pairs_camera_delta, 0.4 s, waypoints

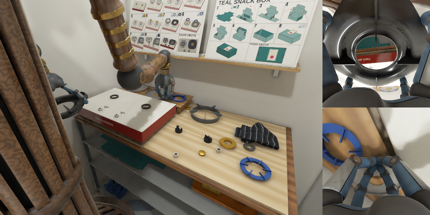R 24 -71 1135, 1 84 54, -96 -14 25, 2, tips 0 -11 177, 9 -1 177, -1 11 176, -9 1 176. L -509 -5 832, 13 81 57, -99 14 2, 195, tips 0 126 167, 127 0 167, 0 -127 168, -127 0 167. Base. Camera 1362, -1 -88 -47

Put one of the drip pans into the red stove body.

R: position x=-1 y=-28 z=-12 rotation rx=-5.7 ry=+1.6 rz=-2.8 grip=-2 thumb thumb_x=+0 thumb_y=+34 thumb_z=-29 index index_x=-47 index_y=+1 index_z=-47 middle middle_x=+1 middle_y=-46 middle_z=-45 ring ring_x=+46 ring_y=-2 ring_z=-45 | L: position x=+0 y=-1 z=-1 thumb thumb_x=-2 thumb_y=-42 thumb_z=+11 index index_x=-68 index_y=-1 index_z=+12 middle middle_x=+2 middle_y=+66 middle_z=+12 ring ring_x=+60 ring_y=-2 ring_z=+13 | base forward=+0 left=+0 turn_left=+0.0
